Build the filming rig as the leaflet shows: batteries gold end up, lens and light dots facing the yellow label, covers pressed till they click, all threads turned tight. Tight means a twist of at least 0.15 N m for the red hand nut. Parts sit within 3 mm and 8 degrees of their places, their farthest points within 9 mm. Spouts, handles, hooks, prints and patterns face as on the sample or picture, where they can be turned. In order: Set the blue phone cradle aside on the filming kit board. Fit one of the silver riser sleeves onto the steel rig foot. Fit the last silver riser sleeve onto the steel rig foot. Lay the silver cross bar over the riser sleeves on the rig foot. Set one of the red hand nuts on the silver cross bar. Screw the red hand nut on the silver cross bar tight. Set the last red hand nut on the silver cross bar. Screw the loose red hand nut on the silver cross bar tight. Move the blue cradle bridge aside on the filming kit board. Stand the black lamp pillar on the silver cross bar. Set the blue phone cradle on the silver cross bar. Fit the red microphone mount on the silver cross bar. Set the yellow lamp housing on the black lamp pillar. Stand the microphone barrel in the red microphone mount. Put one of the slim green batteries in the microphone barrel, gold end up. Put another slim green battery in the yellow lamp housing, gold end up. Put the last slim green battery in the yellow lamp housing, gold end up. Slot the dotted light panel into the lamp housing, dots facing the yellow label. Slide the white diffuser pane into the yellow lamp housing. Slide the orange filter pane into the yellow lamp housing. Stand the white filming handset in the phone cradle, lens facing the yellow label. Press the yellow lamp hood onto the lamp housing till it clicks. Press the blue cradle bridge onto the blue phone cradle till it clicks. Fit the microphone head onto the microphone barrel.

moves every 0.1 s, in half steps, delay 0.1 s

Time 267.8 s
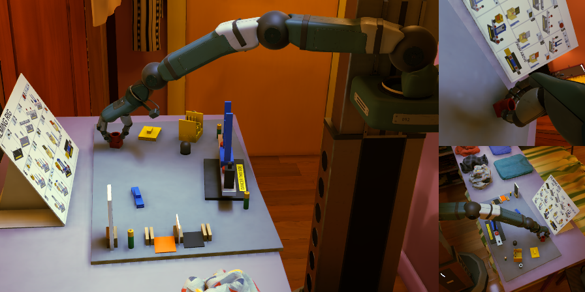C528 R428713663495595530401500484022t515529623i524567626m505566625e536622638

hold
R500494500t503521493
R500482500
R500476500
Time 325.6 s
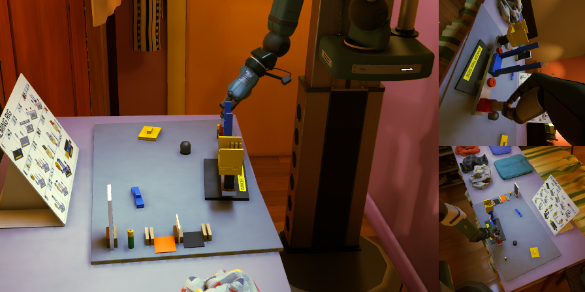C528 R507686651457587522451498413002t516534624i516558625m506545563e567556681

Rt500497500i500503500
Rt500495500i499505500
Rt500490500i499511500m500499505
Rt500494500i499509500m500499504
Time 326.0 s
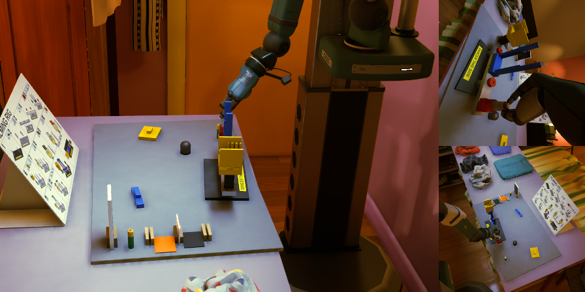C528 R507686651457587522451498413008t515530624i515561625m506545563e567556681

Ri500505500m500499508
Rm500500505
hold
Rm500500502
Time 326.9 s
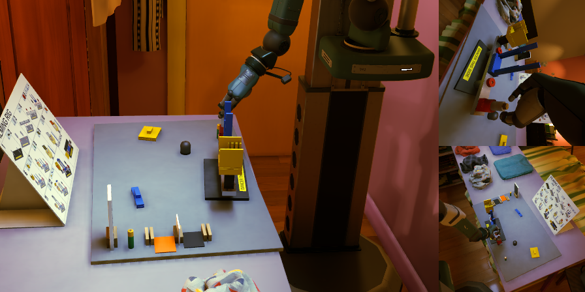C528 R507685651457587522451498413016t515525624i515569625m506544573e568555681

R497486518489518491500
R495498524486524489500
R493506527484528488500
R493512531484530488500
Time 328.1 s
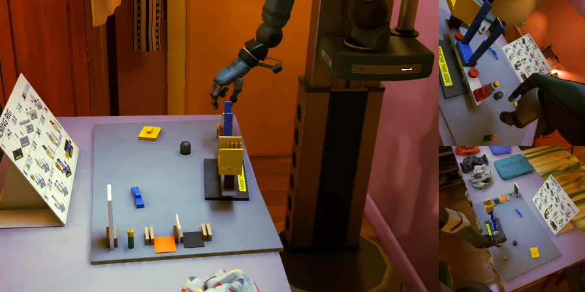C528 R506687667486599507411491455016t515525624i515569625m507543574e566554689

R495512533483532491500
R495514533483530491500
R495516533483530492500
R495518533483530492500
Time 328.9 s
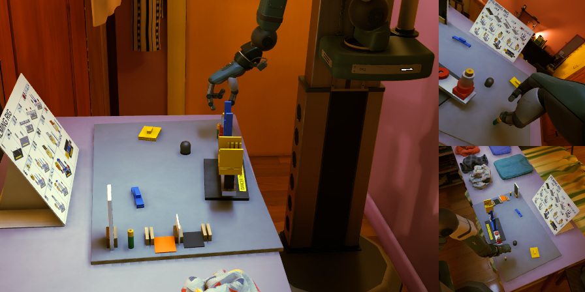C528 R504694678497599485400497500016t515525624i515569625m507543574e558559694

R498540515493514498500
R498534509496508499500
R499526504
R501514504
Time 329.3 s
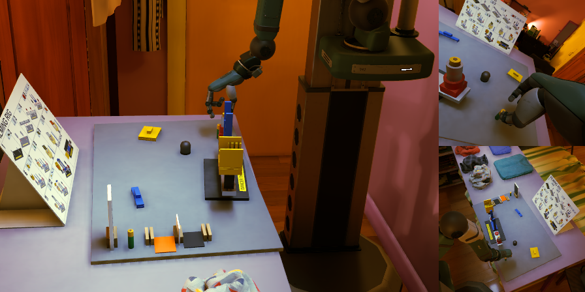C528 R504702681498598480401500511016t515525624i515569625m507543574e551565695

hold
hold
hold
hold
R500514500
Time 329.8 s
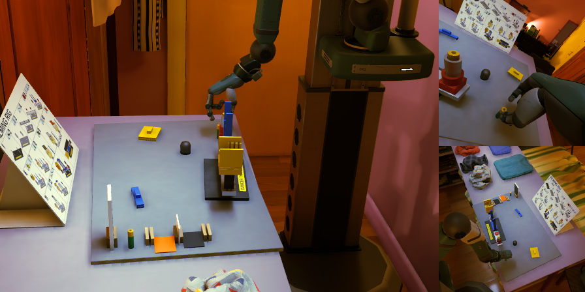C528 R504704682497598480401500511016t515525624i515569625m507543574e549567695

R500528500499500498500
R500530500
R500524500
R500512500
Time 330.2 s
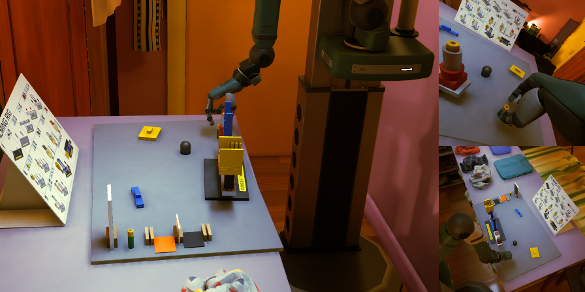C528 R504709682498598480401500511016t515525624i515569625m507543574e546570694

R500504500
hold
hold
Rt500504500i500495500
hold
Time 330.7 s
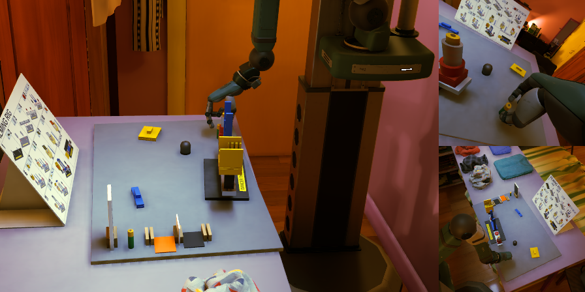C528 R504710682498598480401500511016t515525624i515569625m507543574e545572694

Ri500495500
Rt499503501i500495500
Ri500495500
Rt500503500i501494500
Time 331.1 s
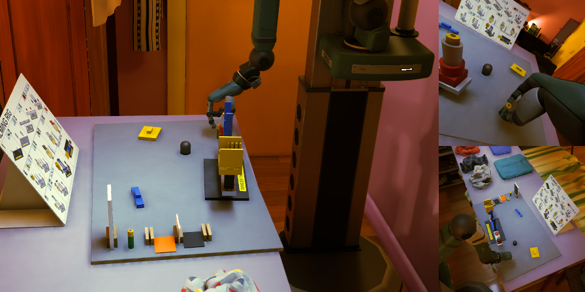C528 R504710682498598480401500511009t515529624i515562626m507544574e545572694

Rt500506500i500494500
Rt500506500i500494500
Rt500501500i500498500
Rt501504498i501495498
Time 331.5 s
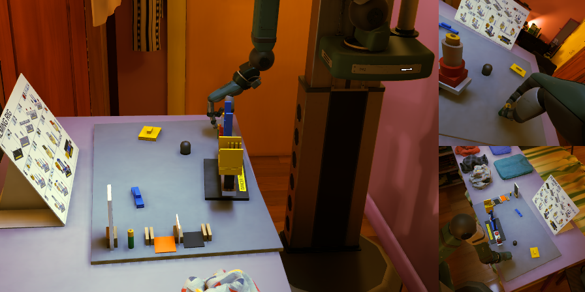C528 R504710682498598480401500511003t515533625i516558626m507544574e545572694

Rt501508497i502491496m500500497
Rt501511496i502489495
Ri502490496m500500497
Rt501511497m500500497
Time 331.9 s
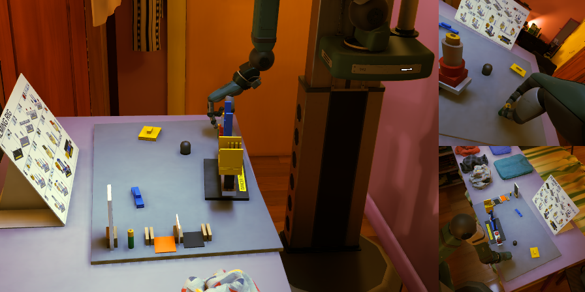C528 R504710682498598480401500511002t515533624i516556625m507544572e545572694

Rm500500497
Ri501490497m500500497
hold
R500498500m500500497
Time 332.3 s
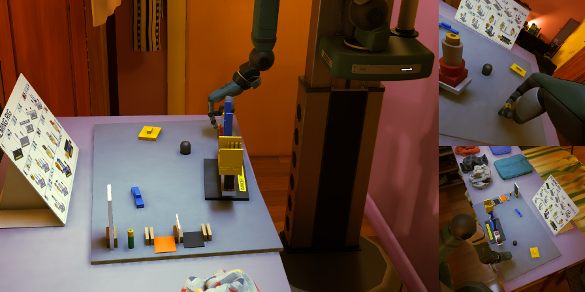C528 R504710682498598480401500511002t515533624i516557625m507544568e545572694

R500482500
R500464500
R502444499i502489496m500500497
R502426499
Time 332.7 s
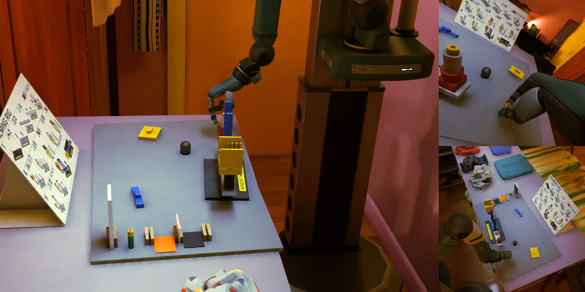C528 R504705682498598480401500511002t515533624i516557626m507544566e547568695

R500408500
R500398500500500500500m500501498
R500394500
R500396500
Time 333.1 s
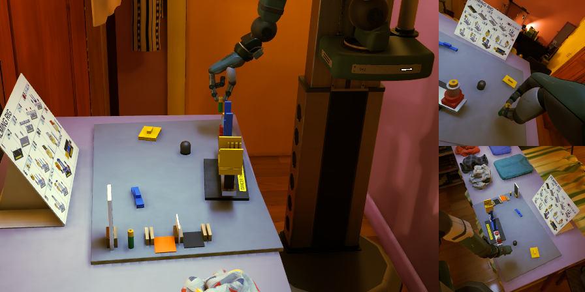C528 R504685682498598480401500511002t515533624i516556625m507545563e564554697

R500398500
R500402500
R500412500
R499424498
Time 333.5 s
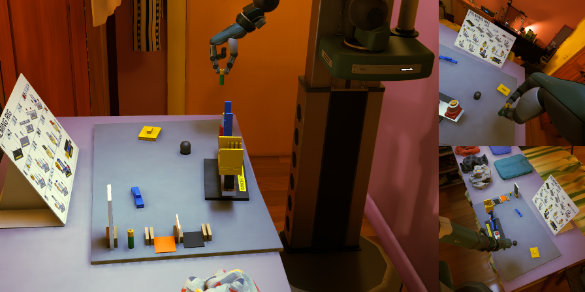C528 R504663682498598480401500511002t515533624i516556625m507545562e586544700

R499440498
R498454499
R498474501
R500492500
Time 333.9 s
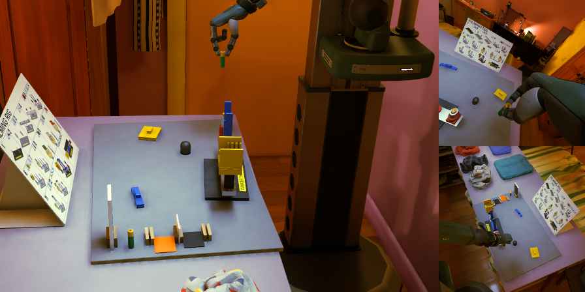C528 R504651682498598480401500511002t515533624i516556625m507545562e598541702

hold
hold
B503500500
B512500500
B526500499
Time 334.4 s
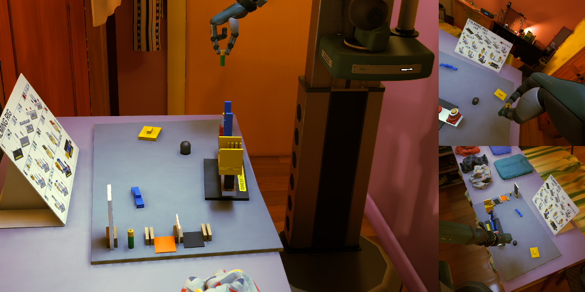C528 R504651682498598480401500511002t515533624i516556625m507545562e599541702

B539500499
B550500499
B557500499
B562500498
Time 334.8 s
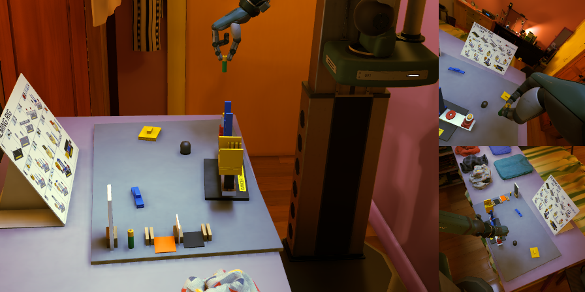C528 R505651666498598480401500511002t515533624i516556625m507545562e600541687

B563500498
B561500498
B556500498
B548500499
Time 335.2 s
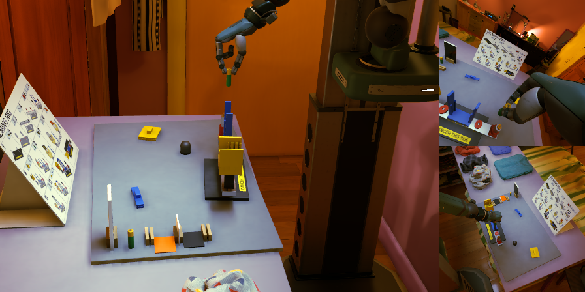C528 R508651640498598480401500512002t515533624i516556625m507545562e603541661

B538500499
B525500499
B512500499
hold
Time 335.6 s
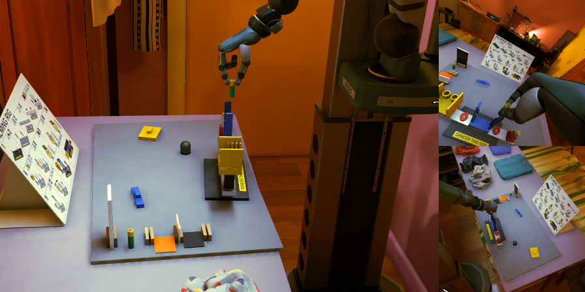C528 R510651624498598480401500512002t515533624i516556625m507545562e604541644

hold
hold
hold
hold
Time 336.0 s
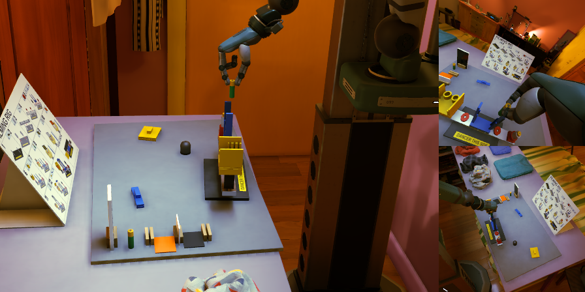C528 R510651624498598480401500512002t515533624i516556625m507545562e604541643

hold
R500484494500498500500
R499472482500496500500
R495484456500490500500
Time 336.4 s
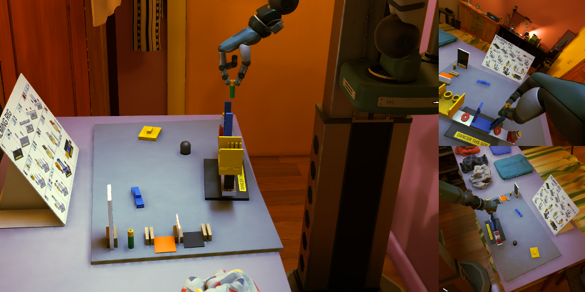C528 R510650623498598480401500512002t515533624i516556625m507545562e605541643

R492504429500482500500
R487520408500478500500
R488528395500476500500
R491532392500476500500
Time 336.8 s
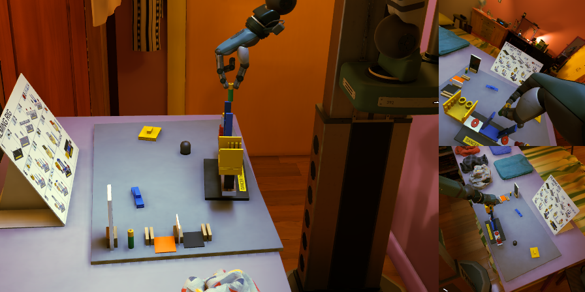C528 R508650610500598480400500500002t515533624i516556625m507545562e602542641

R492532394498478501500
R494540408498482501500
R496550428498486501500
R497554453498492501500
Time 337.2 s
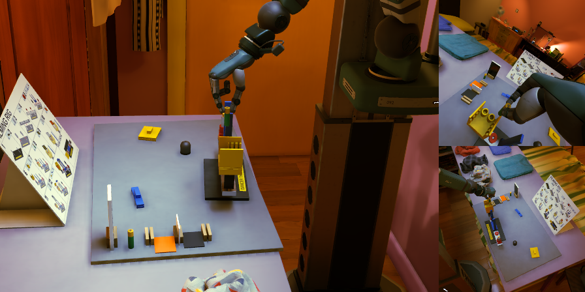C528 R506657589504598481401501484002t515533624i516556625m507545562e590545633

R500552473498496501500
R500540487
R501528496
R501514498
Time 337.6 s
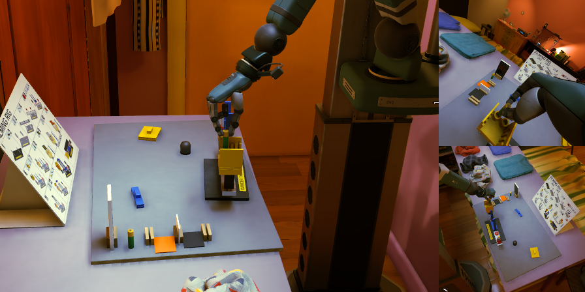C528 R505668583504598480402500480002t515533624i516556625m507545562e582549628

hold
R500500500
hold
hold
R500502500
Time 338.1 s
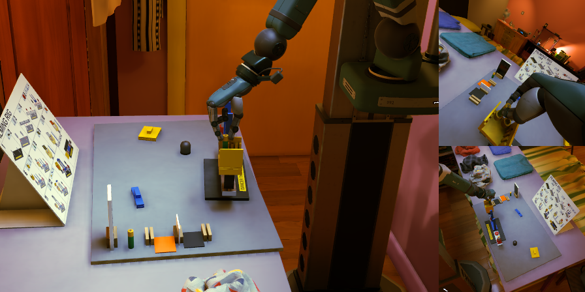C528 R505670582504598480402500480002t515533624i516556625m507545562e580550627

R500504500501498502500
R498506501
R498506501
R498508501500498500500
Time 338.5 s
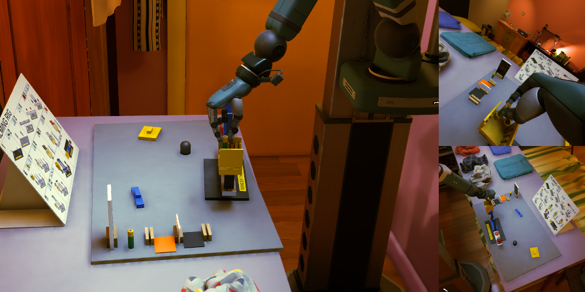C528 R505671583503598480402499480002t515533624i516556625m507545562e580551627

R500510500
R500510500
R500510500500500500500
R500510500
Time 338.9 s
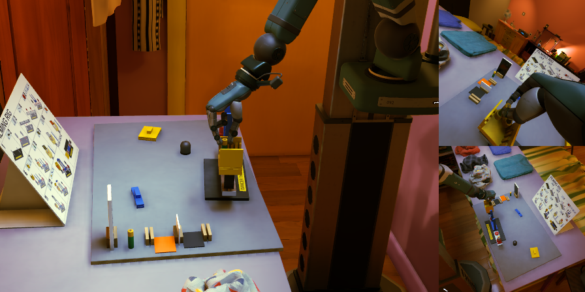C528 R505673582503598481402499479002t515533624i516556625m507545562e578551626

R500510500
R500512500
R500512500
R500510500
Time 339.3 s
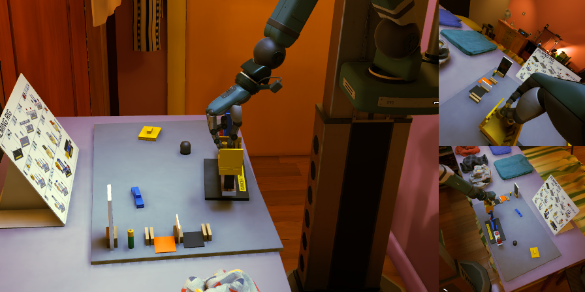C528 R505675582503598481402499479002t515533624i516556625m507545562e577553625

R500510500
R501508502
hold
hold
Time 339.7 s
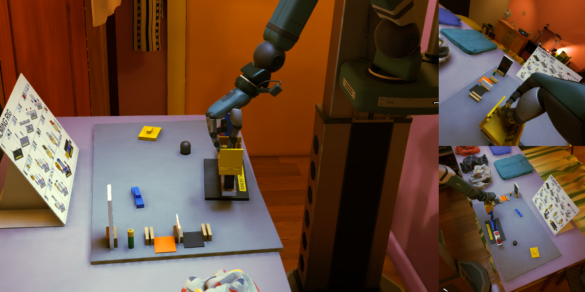C528 R505677583503598481402499479002t515533624i516556625m507545562e575554624

hold
Rt501505499i501495499
Rt500499500i500499500
Rt500498500i500502500
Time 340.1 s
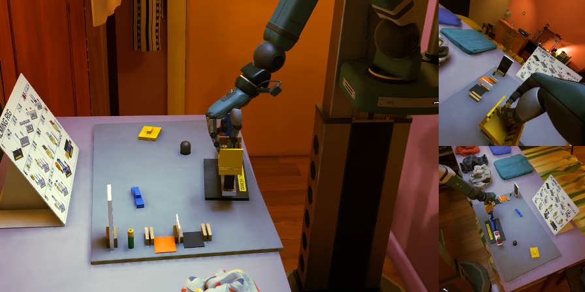C528 R505677583503598481402499479003t515533624i516557626m507545562e575554624

Rt500496500i500504500
Rt500493499i499510499m500500502
Rt500494500m500499507
Rt500498500m500499505
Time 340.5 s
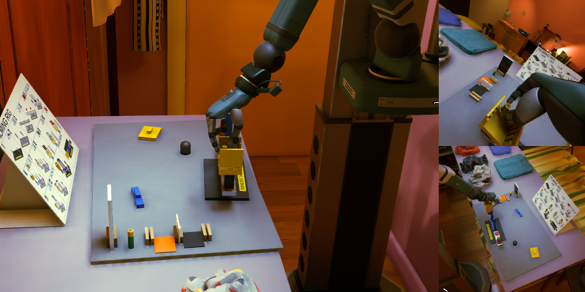C528 R505677583503598481402499479011t515527624i516563625m507545563e575554624

Rm500499507
Rm499500505
R500498500m499500505
R500488500i500499500
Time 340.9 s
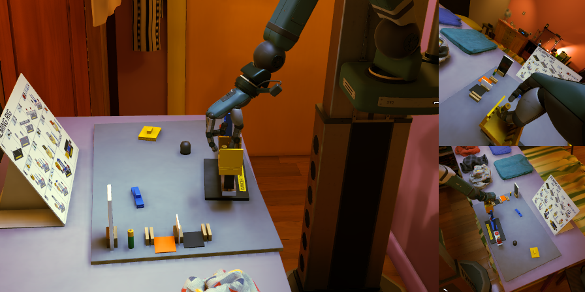C528 R505677583503598481402499479014t515527624i515568625m506544571e575554624

R499474498m500500502
R494458493502496501500
R483444486505492503500
R466460470507486504500m500500501
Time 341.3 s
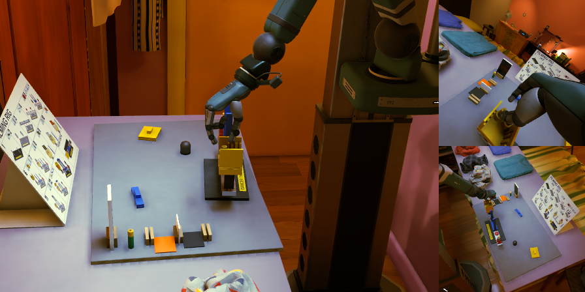C528 R504670582503598482403499477013t515527624i515567625m506543573e578551626

R446500451512478507500
R432536439515474508500
R429554435515472508500
R431558437515472510500
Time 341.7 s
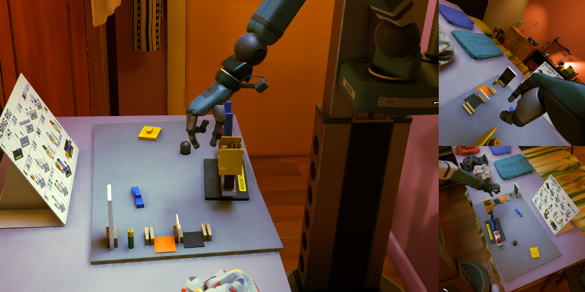C528 R492672572501600492408497462013t515527624i515567625m506543574e573556622

R434558438515474510500
R432558439514474511500
R432560439514474511500
R433560441514474511500
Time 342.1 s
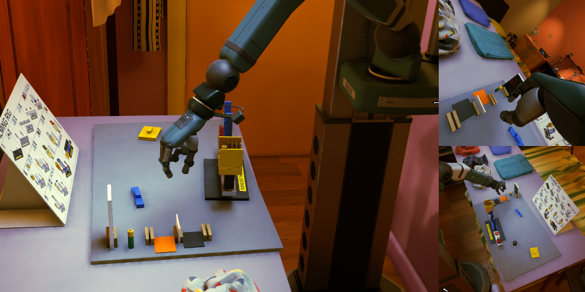C528 R477684559495600503417497444013t515527624i515567625m506543574e559571612

R435558442514474511500
R438554445514476511500
R444550450511478509500
R454542457509482510500
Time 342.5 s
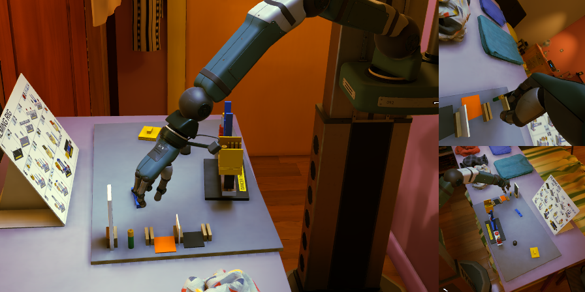C528 R463696548487598512429499429013t515527624i515567625m506543574e550591604

R462534463507486508500
R471528473506488507500
R482524482
R491516492501496502500
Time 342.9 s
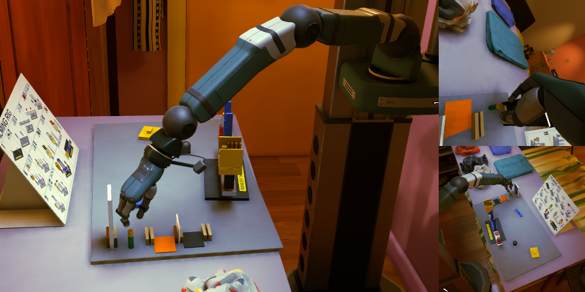C528 R455703541482597516437501422013t515527624i515567625m506543574e546608600

R497506497
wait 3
R500500500500500500500
hold
hold
R498514501
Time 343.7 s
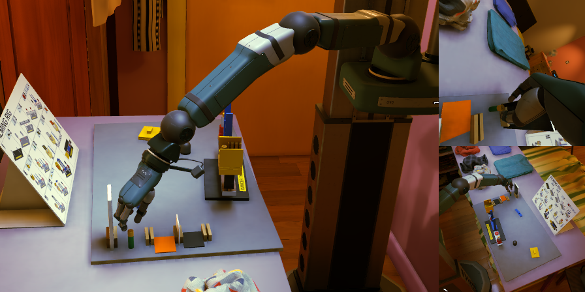C528 R455704540481597516438500422013t515527624i515567625m506543574e545611599

R498526501
R498530501
R500524500
hold
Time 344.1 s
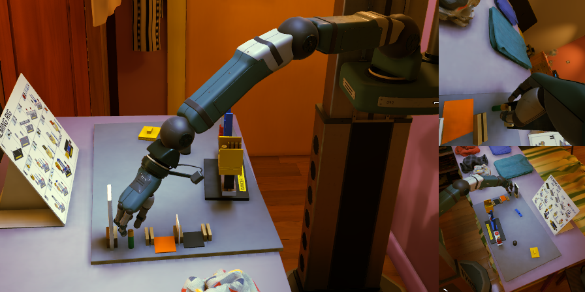C528 R454709540481597516437501422013t515527624i515567625m506543574e545615599

R500504500
R500500500
hold
Rt500505500i500497500
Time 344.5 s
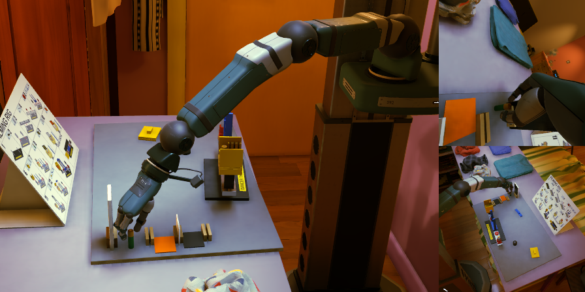C528 R454710540481597516437500422013t515527624i515567625m506543574e545617599

hold
Rt500505500i500496500
Rt500504500i500496500
Rt500504500
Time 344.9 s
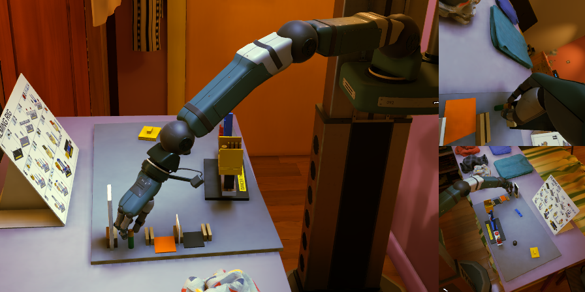C528 R454710540481597516437500422007t515532624i516564625m506543574e545617599

Rt500504500i500496500
Rt500504500i500496500
Rt499504500i500496500
Rt500503499i500498499
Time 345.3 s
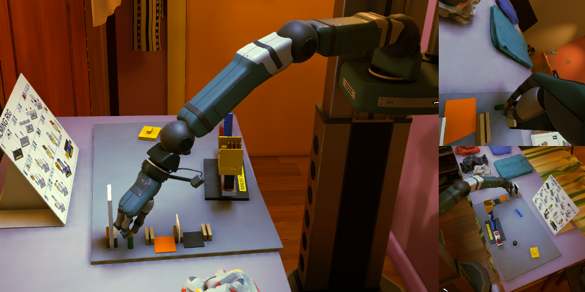C528 R454710540481597516437500422002t515535625i515561626m506543574e545616599

Rt501507498i501494498m500500497
Rt501510496i501491496
Rm500500497
Rt501510497i502490497m500500497
